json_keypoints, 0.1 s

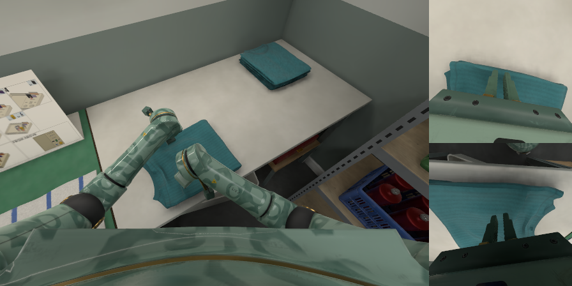R 336 79 878, 24 15 -96, -72 69 -7, 13. L 498 199 874, 39 26 -88, 57 -82 1, 13. Base. Head 0 58. Camera 106 1 1454, 53 0 -85, 0 -100 0
{"right": {"points": [307.1, 61.8, 993.1, 347.7, 67.9, 879.1, 323.7, 90.8, 876.6]}, "left": {"points": [451.3, 167.8, 979.8, 507.6, 185.2, 873.9, 488.6, 212.5, 873.5]}, "base": [0.0, 0.0, 0.000], "head": [0.001, 1.013]}

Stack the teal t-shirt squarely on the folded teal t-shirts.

{"right": {"points": [307.4, 61.0, 993.1, 347.9, 67.2, 879.1, 323.9, 90.2, 876.6]}, "left": {"points": [451.6, 167.0, 979.8, 507.9, 184.6, 874.0, 488.8, 211.9, 873.6]}, "base": [28.0, -37.7, 0.018]}
